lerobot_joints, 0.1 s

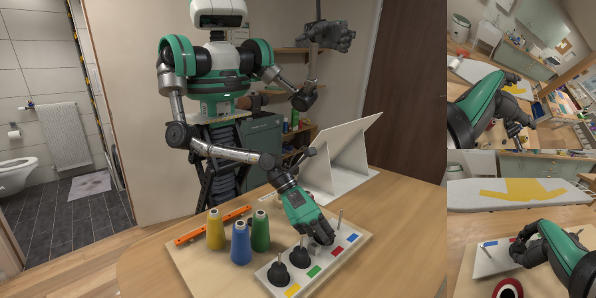R joints 27 13 -31 71 3 -46 74, 617 -104 59, 27 44 -86, 86 -51 1, 28, tips 16 23 124, 24 66 125, 7 67 125, -10 43 56, -22 42 51. L joints 41 26 -17 127 49 -73 91, 468 24 531, 16 -94 -29, -98 -18 4, 96, tips 15 12 123, 21 -106 124, 4 -106 125, -13 -107 122, -28 -104 102. Torso joints 427. Base. Camera 842 -545 464, -78 51 -36, 56 83 -5
{"right_j1.pos": 27.2, "right_j2.pos": 12.8, "right_j3.pos": -31.2, "right_j4.pos": 71.4, "right_j5.pos": 3.0, "right_j6.pos": -46.3, "right_j7.pos": 73.6, "right_grip.pos": 29, "right_thumb_x.pos": 15.6, "right_thumb_y.pos": 23.1, "right_thumb_z.pos": 124.4, "right_index_x.pos": 24.1, "right_index_y.pos": 65.5, "right_index_z.pos": 125.5, "right_middle_x.pos": 6.9, "right_middle_y.pos": 67.1, "right_middle_z.pos": 125.3, "right_ring_x.pos": -10.1, "right_ring_y.pos": 43.3, "right_ring_z.pos": 55.7, "right_little_x.pos": -21.8, "right_little_y.pos": 41.8, "right_little_z.pos": 50.6, "left_j1.pos": 41.2, "left_j2.pos": 25.8, "left_j3.pos": -16.6, "left_j4.pos": 126.6, "left_j5.pos": 49.5, "left_j6.pos": -72.5, "left_j7.pos": 90.8, "left_grip.pos": 100, "left_thumb_x.pos": 15.1, "left_thumb_y.pos": 12.0, "left_thumb_z.pos": 123.1, "left_index_x.pos": 21.1, "left_index_y.pos": -105.6, "left_index_z.pos": 124.2, "left_middle_x.pos": 4.0, "left_middle_y.pos": -106.2, "left_middle_z.pos": 125.3, "left_ring_x.pos": -12.6, "left_ring_y.pos": -106.9, "left_ring_z.pos": 121.5, "left_little_x.pos": -28.1, "left_little_y.pos": -104.4, "left_little_z.pos": 102.2, "t1.pos": 427.5, "forward.pos": 0.0, "left.pos": 0.0, "turn_left.pos": 0.0}

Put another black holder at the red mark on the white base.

{"right_j1.pos": 27.2, "right_j2.pos": 12.7, "right_j3.pos": -31.9, "right_j4.pos": 69.9, "right_j5.pos": 2.7, "right_j6.pos": -44.7, "right_j7.pos": 74.5, "right_grip.pos": 14, "right_thumb_x.pos": 17.8, "right_thumb_y.pos": 37.3, "right_thumb_z.pos": 121.3, "right_index_x.pos": 23.0, "right_index_y.pos": 56.8, "right_index_z.pos": 123.5, "right_middle_x.pos": 6.8, "right_middle_y.pos": 62.2, "right_middle_z.pos": 123.9, "right_ring_x.pos": -10.2, "right_ring_y.pos": 43.6, "right_ring_z.pos": 55.5, "right_little_x.pos": -21.4, "right_little_y.pos": 41.8, "right_little_z.pos": 50.5, "left_j1.pos": 41.2, "left_j2.pos": 25.8, "left_j3.pos": -16.6, "left_j4.pos": 126.7, "left_j5.pos": 49.5, "left_j6.pos": -72.6, "left_j7.pos": 90.8, "left_grip.pos": 100, "left_thumb_x.pos": 15.0, "left_thumb_y.pos": 12.0, "left_thumb_z.pos": 123.1, "left_index_x.pos": 21.1, "left_index_y.pos": -105.6, "left_index_z.pos": 124.2, "left_middle_x.pos": 4.0, "left_middle_y.pos": -106.2, "left_middle_z.pos": 125.3, "left_ring_x.pos": -12.6, "left_ring_y.pos": -106.9, "left_ring_z.pos": 121.5, "left_little_x.pos": -28.1, "left_little_y.pos": -104.4, "left_little_z.pos": 102.2, "t1.pos": 427.6, "forward.pos": 0.2, "left.pos": -0.1, "turn_left.pos": 0.0}
